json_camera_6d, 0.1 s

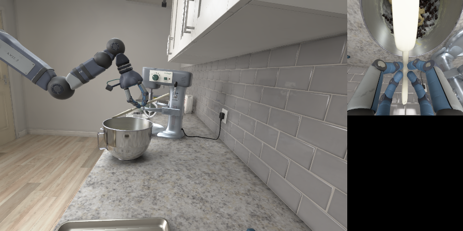R -146 -51 783, 34 89 31, 45 -45 78, 18, tips 0 -16 144, 17 0 144, 0 17 144, -17 -1 144. Base. Camera 396, 9 -97 -22
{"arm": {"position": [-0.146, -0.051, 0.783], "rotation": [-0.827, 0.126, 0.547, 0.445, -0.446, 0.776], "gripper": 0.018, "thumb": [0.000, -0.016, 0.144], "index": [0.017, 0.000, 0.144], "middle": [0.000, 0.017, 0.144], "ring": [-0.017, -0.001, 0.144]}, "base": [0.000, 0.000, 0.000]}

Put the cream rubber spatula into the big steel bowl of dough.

{"arm": {"position": [-0.149, -0.052, 0.791], "rotation": [-0.818, 0.123, 0.562, 0.455, -0.460, 0.763], "gripper": 0.003, "thumb": [0.000, -0.008, 0.140], "index": [0.010, -0.007, 0.140], "middle": [-0.007, 0.010, 0.140], "ring": [-0.008, 0.001, 0.139]}, "base": [0.000, 0.000, 0.000]}
